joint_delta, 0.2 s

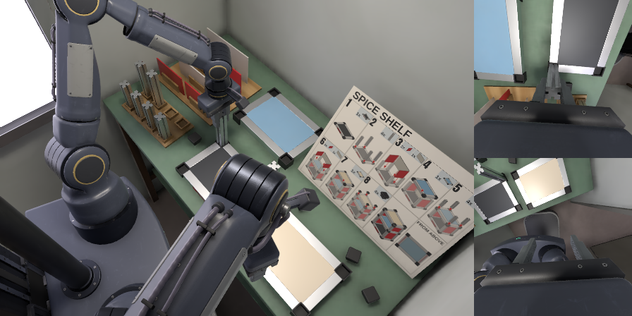R joints -64 -6 -31 103 -20 94 34, 302 -171 1146, 0 0 -100, 0 -100 0, 70. L joints 22 25 20 107 -36 54 -56, 433 277 910, 0 0 -100, -96 -27 0, 25. Torso joints 496. Base. Camera 211 -342 1746, 22 49 -85, 92 -40 0

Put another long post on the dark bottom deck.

R500502499499501500499500 L500513494502492488505475 B500500500
